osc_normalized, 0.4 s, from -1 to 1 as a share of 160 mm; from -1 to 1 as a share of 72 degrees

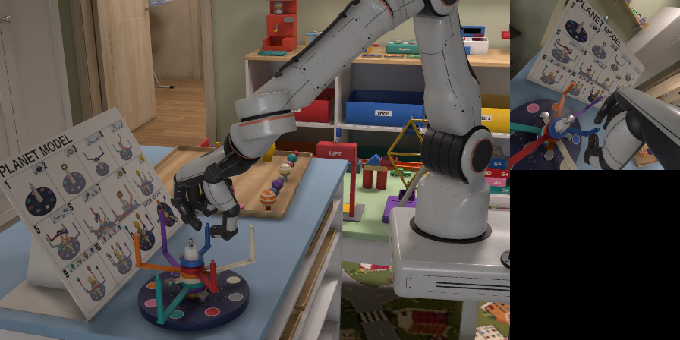R 532 279 96, 0 -15 -99, 86 -51 7, 11, tips 24 44 154, 25 90 156, 9 62 102, -14 58 91, -30 56 82. Base. Camera 268 1311 590, 16 -93 -33, -99 -16 -2

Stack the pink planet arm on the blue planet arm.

[0.012, -0.124, 0.164, 0.000, 0.000, -0.007, 0.84, 0.000, 0.000, 0.000, 0.000, 0.000, 0.000, 0.000, -0.001, 0.009, 0.001, -0.007, 0.018, -0.004, -0.001, 0.018, 0.000, 0.000, 0.000]
